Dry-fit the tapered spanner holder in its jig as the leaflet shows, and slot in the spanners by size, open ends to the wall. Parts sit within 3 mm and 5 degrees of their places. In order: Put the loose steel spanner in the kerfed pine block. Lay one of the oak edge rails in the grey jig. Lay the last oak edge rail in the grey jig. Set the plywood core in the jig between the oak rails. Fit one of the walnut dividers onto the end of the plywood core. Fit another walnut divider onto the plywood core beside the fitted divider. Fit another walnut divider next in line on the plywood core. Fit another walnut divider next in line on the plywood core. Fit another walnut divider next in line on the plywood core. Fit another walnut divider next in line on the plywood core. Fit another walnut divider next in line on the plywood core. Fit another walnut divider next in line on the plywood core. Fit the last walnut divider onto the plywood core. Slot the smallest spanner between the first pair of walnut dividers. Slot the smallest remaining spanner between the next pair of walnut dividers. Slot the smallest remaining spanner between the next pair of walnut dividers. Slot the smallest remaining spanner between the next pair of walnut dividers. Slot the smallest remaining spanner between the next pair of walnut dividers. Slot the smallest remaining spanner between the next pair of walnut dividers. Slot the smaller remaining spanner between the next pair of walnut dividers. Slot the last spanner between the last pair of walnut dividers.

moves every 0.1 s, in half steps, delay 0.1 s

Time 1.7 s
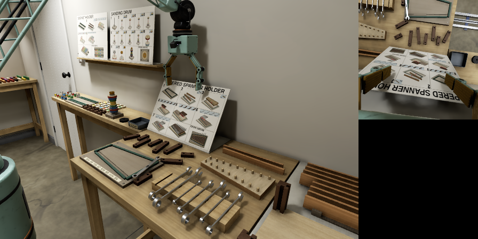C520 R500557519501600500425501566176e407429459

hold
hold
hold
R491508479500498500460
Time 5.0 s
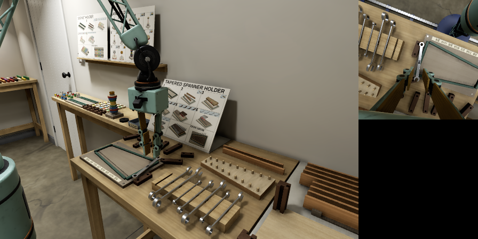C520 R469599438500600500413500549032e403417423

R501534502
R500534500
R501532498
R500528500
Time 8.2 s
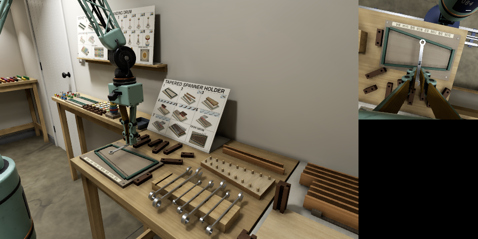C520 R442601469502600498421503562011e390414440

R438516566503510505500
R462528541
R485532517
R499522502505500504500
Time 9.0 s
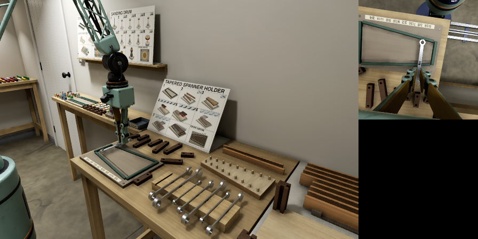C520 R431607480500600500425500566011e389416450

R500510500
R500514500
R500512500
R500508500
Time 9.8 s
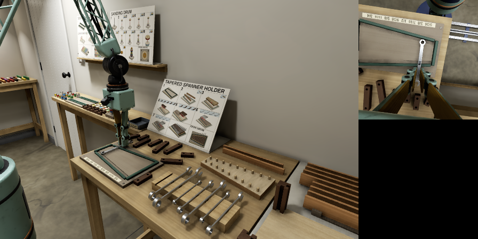C520 R431609480500600500425500566011e391417452

hold
hold
hold
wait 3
R501482504499500498500
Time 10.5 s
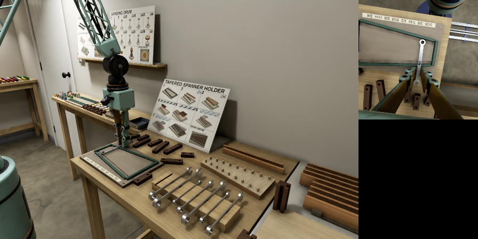C520 R431609480500600500425500566021e391417452

R500466508495500495500
R497468510491500489500
R499486510486500484500
R499498510483500481500
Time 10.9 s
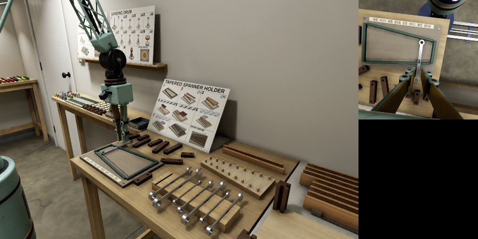C520 R431604481505600496425507566021e385415451

R500496508481500480513
R501498511479500478500
R501500513478500475500
R500500515476500475500
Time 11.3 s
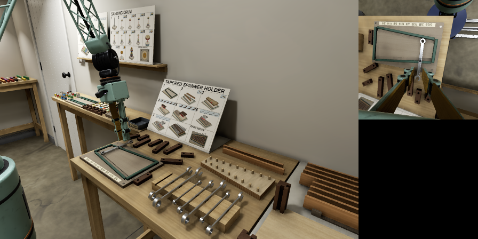C520 R431604483519597483428526564034e380415460

R502500517476500473500
R501498519473500470500
R500500523468500464500
R501500525464498459500
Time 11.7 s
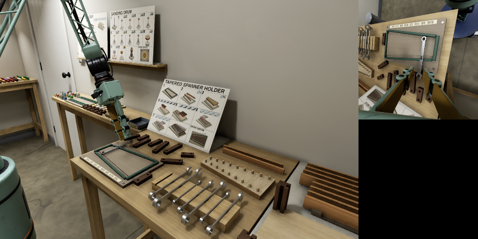C520 R431603486537587467435549558034e375420474

R501500527462498456500
R498500522462500456500
R498502516465500461500
R499510512476500473500
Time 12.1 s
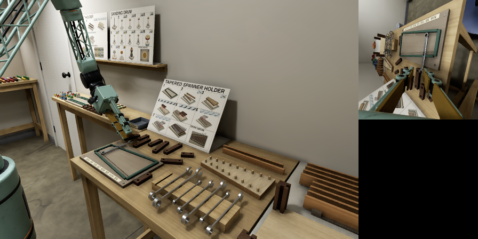C520 R431603492558563449453578542034e369434501

R499516510487500486500
R499514504
hold
R499502498
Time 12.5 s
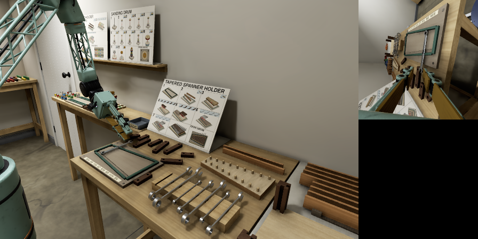C520 R431606493563553444460585535034e368446515

hold
hold
R504506495500498500500
R507512491
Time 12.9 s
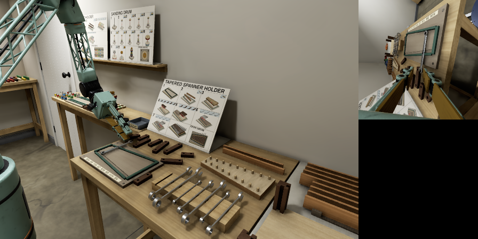C520 R431606493564553444460585535034e368446515

R510516488500496500500
R512516487
R514514487
R513512489
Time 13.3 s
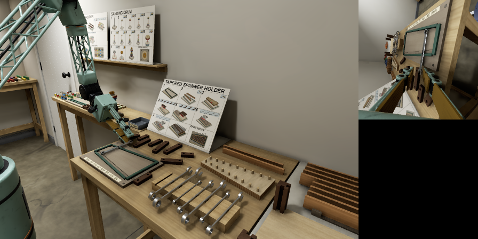C520 R433609491565553445460585534034e370448516

R508506494
hold
hold
R500500500500500500466
hold
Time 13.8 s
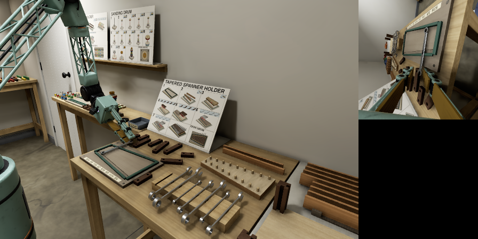C520 R435610490565553445460585534034e372449517

hold
hold
hold
hold
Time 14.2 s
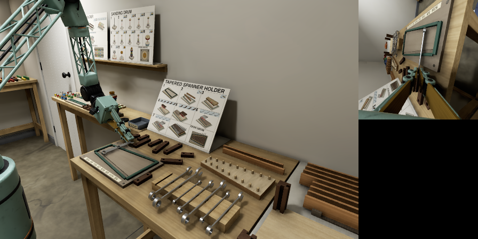C520 R435610490565553445460585534006e372449517

hold
hold
R507480491
R515460481
R533456462506500508500
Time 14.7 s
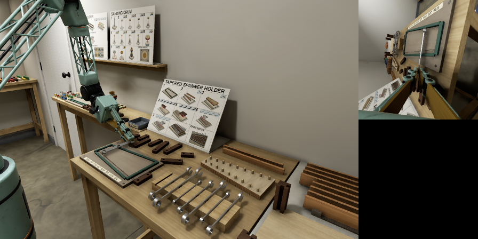C520 R436608489565553445460585534005e372448516

R550466447512500516500
R559478437516502523500
R554488440520502526500
R551494442520502524500
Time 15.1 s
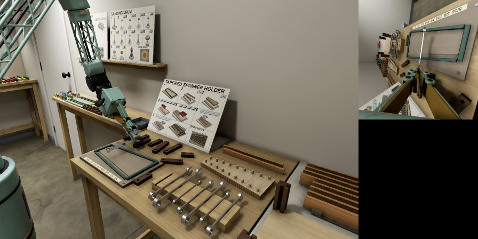C520 R446602478557565450450576542005e379435497

R553498442519500522500
R553498442517500519500
R556498441517500519500
R556498441517500519500
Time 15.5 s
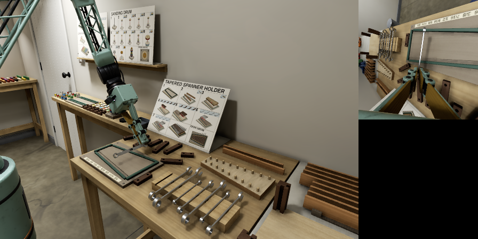C520 R457602466545579459439561551005e388425473

R556498441516500519500
R554500438516502519500
R554500440516502519500
R553500442516500519500
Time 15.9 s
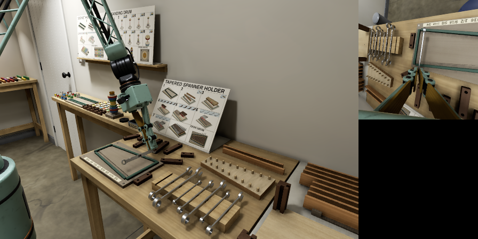C520 R468602453532589468432545558005e396421454

R550498445514500518500
R548498447514500516500
R547498449512500516500
R547500451512500516500
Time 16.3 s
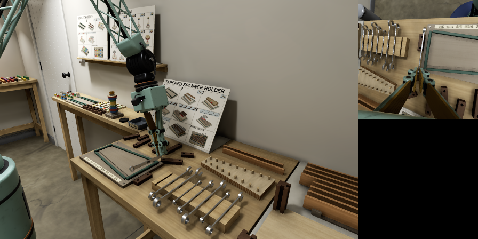C520 R479602442519596478427528562005e404420439

R544500452514500516500
R545502450514500516500
R550502445516502519500
R550506445516502519500
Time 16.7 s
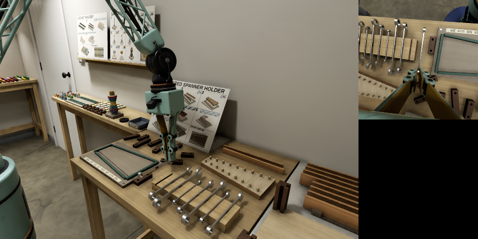C520 R488602432506599488425513565005e412423427

R541510457509500511500
R523512475
R509510490
R501506496
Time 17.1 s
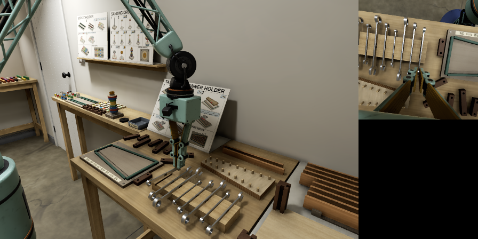C520 R495604424498600495425502566005e422429418

hold
hold
R500500500499500502500
R500500500
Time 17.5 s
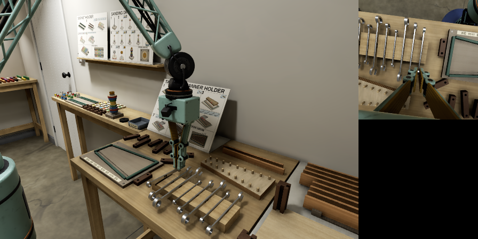C520 R495604424500600494425504566005e421429419

hold
hold
R500502500502500501500
R498504499
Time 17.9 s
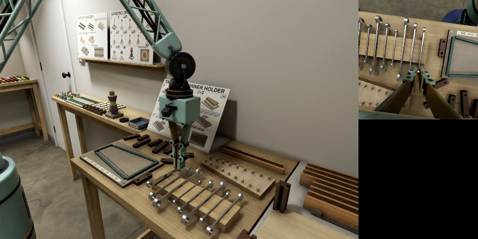C520 R495604424499600494425503566005e422429419

R498508499
R499510502502500501500
R500508500502500499500
R499506498505500495500
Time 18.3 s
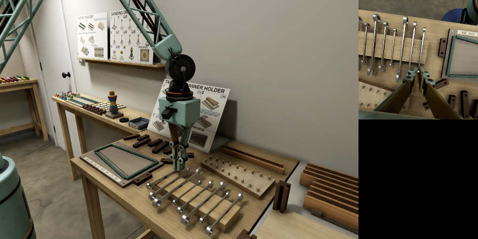C520 R495606424499600495425502566005e423429419

R499504498506500493500
R498504499505500495500
hold
hold
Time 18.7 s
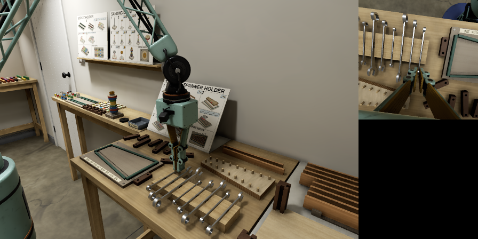C520 R495606424502600499425503566005e422428417

R499500502499500502500
R499494502497500503500
R502488501495500505500
R502486501492500506500
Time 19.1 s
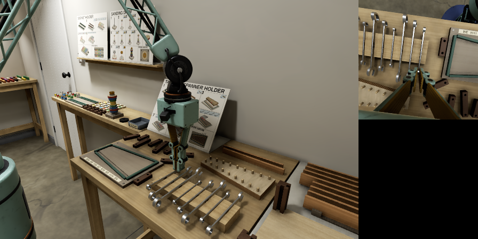C520 R495606424500600497425502566005e422429417

hold
hold
hold
R500498500
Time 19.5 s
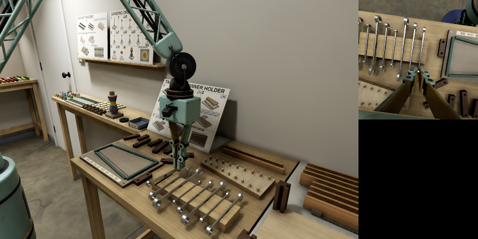C520 R495605424498600494425502566005e422429419

hold
hold
R500502500
R500504500
R500508500
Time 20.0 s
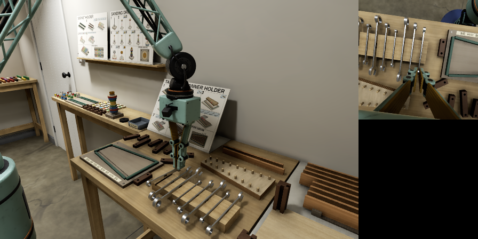C520 R495604424498600495425502566005e422429419

R500510500501500498500
R500508500503500497500
R498506499505500495500
R499504498505500495500
